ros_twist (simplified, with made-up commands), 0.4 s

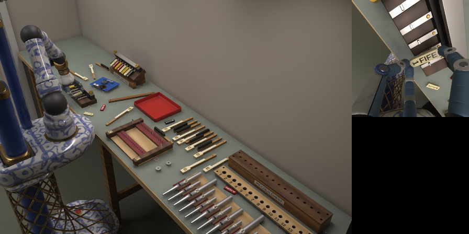R 269 388 63, 11 -5 -99, 53 -84 10, 39, tips 0 -10 147, 56 33 148, -8 2 148. Base. Camera -303 -1464 1153, 48 67 -57, 81 -59 -2

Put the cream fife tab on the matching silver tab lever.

twist: {linear: {x: 0.002, y: -0.003, z: -0.013}, angular: {x: 0.00, y: 0.00, z: 0.05}}
gripper: {position: 0.024}
thumb: {thumb_x: 0.000, thumb_y: 0.000, thumb_z: 0.000}
index: {index_x: 0.000, index_y: 0.000, index_z: 0.000}
middle: {middle_x: 0.000, middle_y: 0.000, middle_z: 0.000}
cmd_vel: {linear: {x: 0.000, y: 0.000}, angular: {z: 0.000}}
